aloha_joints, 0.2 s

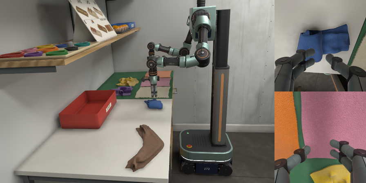R joints 13 -1 96 -1 -109 -91, 483 -233 107, 0 0 -100, -1 100 0, 40, tips 0 -29 146, 12 28 147, -12 28 147. L joints -4 46 96 53 -89 103, 406 434 94, 2 -13 -99, 15 -98 13, 22, tips 0 20 146, 12 -19 147, -12 -19 147. Torso joints 802. Base. Camera 243 1912 630, 18 -93 -32, -98 -16 -7
[-0.070, 0.798, 1.683, 0.924, -1.551, 1.799, 0.18, 0.000, 0.020, 0.146, 0.012, -0.019, 0.147, -0.012, -0.019, 0.147, 0.233, -0.011, 1.674, -0.011, -1.905, -1.581, 0.31, 0.000, -0.029, 0.146, 0.012, 0.028, 0.147, -0.012, 0.028, 0.147, 0.802, 0.000, 0.000, 0.000]

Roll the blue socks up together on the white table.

[-0.073, 0.801, 1.682, 0.929, -1.546, 1.794, 0.18, 0.000, 0.020, 0.145, 0.012, -0.019, 0.147, -0.012, -0.020, 0.147, 0.232, -0.011, 1.674, -0.011, -1.905, -1.581, 0.31, 0.000, -0.029, 0.146, 0.012, 0.028, 0.146, -0.012, 0.028, 0.146, 0.802, 0.000, 0.000, 0.000]
